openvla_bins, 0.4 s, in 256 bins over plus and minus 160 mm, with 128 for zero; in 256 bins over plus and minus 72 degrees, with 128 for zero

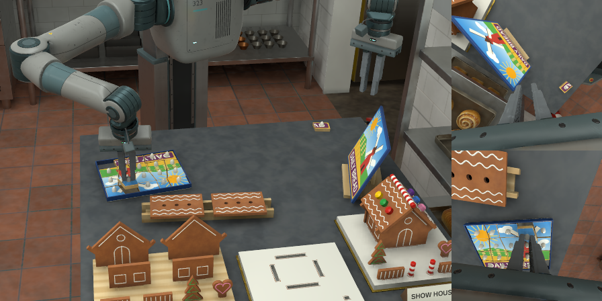R -260 65 1777, -5 68 74, -99 3 -10, 11. L 400 -173 1863, -3 85 52, -81 -32 48, 22. Base. Camera 1048, 3 -85 -52

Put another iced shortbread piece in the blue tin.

129 130 129 128 128 128 17 128 128 128 128 128 128 44 128 128 128
